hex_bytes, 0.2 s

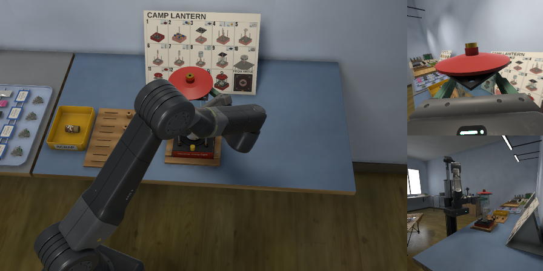R -63 1028 940, -66 -1 75, 75 0 66, 88. Camera 2067, -2 80 60, 100 3 0

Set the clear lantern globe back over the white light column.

6758017FB8007EE81B497
